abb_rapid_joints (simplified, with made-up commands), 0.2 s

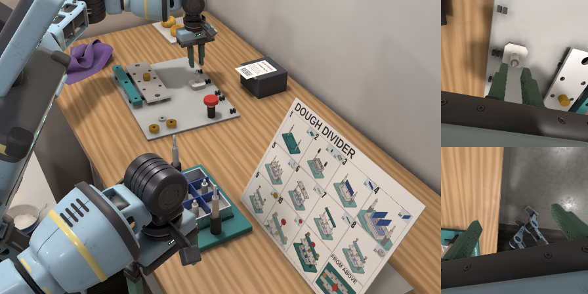R joints 142 64 -93 104 -76 104 -99, 468 -363 1058, 0 0 -100, -64 -77 0, 110. L joints 142 79 -116 78 95 -87 -67, 461 617 921, 1 0 -100, -90 -43 0, 22. Torso joints 385. Base. Camera 577 -953 1789, -2 79 -61, 100 2 -1
T_ROB_R: MoveAbsJ [141.6,63.8,-93.2,104.0,-75.7,104.5,-98.5], v10, fine, tool0;
T_ROB_R: g_MoveTo 110.0;
T_ROB_L: MoveAbsJ [141.9,79.3,-116.3,77.9,94.9,-87.3,-67.0], v10, fine, tool0;
T_ROB_L: g_MoveTo 21.9;
Set_torso [385.5];
Set_base [0.0,0.0,0.0];

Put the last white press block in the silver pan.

T_ROB_L: MoveAbsJ [140.6,79.3,-116.5,77.8,95.1,-85.9,-67.0], v50, fine, tool0;
T_ROB_L: g_MoveTo 27.9;
Set_base [0.1,0.0,0.0];
